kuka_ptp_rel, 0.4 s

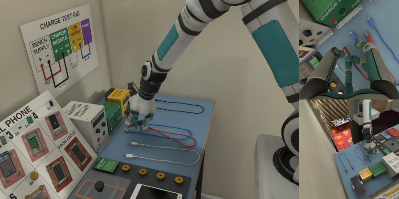R joints 27 29 112 27 22 130, 614 -224 70, 35 0 -94, -94 1 -35, 1, tips 0 -1 131, 34 -11 152, 9 9 134, -9 9 134, -38 -12 154. Torso joints 647. Base. Camera 272 520 647, 30 -81 -50, -94 -33 -4

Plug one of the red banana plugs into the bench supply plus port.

PTP_REL {A1 0.06, A2 -0.15, A3 -0.12, A4 -0.26, A5 0.26, A6 0.24}
GRIP(0.0)
SET_index({index_x -7.9, index_y 2.2, index_z -3.0})
SET_little({little_x 11.9, little_y 3.9, little_z -5.6})
